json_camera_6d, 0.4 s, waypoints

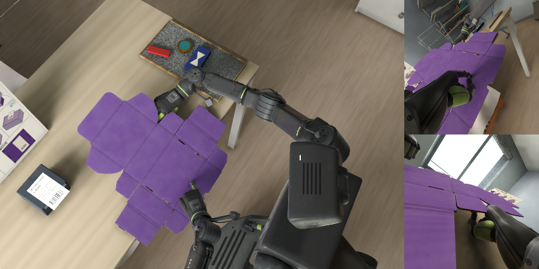R -157 -43 1712, -44 66 61, -62 27 -74, 0, tips 32 78 94, 29 110 121, 5 40 64, -10 37 59, -22 38 55. L -27 234 1598, -12 21 97, 34 93 -16, 0, tips 32 -78 94, 29 -110 121, 5 -40 64, -10 -38 59, -22 -37 55. Base. Camera 2306, 4 -42 -91
{"right": {"position": [-0.157, -0.043, 1.712], "rotation": [0.647, 0.705, -0.291, -0.622, 0.267, -0.736], "gripper": 0.000, "thumb": [0.032, 0.078, 0.094], "index": [0.029, 0.110, 0.121], "middle": [0.005, 0.040, 0.064], "ring": [-0.010, 0.037, 0.059], "little": [-0.022, 0.038, 0.055]}, "left": {"position": [-0.027, 0.234, 1.598], "rotation": [0.935, -0.307, 0.179, 0.335, 0.928, -0.160], "gripper": 0.000, "thumb": [0.032, -0.078, 0.094], "index": [0.029, -0.110, 0.121], "middle": [0.005, -0.040, 0.064], "ring": [-0.010, -0.038, 0.059], "little": [-0.022, -0.037, 0.055]}, "base": [0.000, 0.000, 0.000]}

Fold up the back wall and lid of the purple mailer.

{"right": {"position": [-0.157, -0.043, 1.712], "rotation": [0.646, 0.705, -0.292, -0.622, 0.265, -0.737], "gripper": 0.000, "thumb": [0.033, 0.078, 0.095], "index": [0.029, 0.110, 0.121], "middle": [0.005, 0.040, 0.064], "ring": [-0.010, 0.037, 0.059], "little": [-0.022, 0.038, 0.055]}, "left": {"position": [-0.027, 0.231, 1.591], "rotation": [0.934, -0.308, 0.180, 0.337, 0.927, -0.164], "gripper": 0.000, "thumb": [0.033, -0.078, 0.095], "index": [0.028, -0.107, 0.122], "middle": [0.005, -0.040, 0.065], "ring": [-0.010, -0.037, 0.059], "little": [-0.022, -0.038, 0.056]}, "base": [0.000, 0.000, 0.000]}
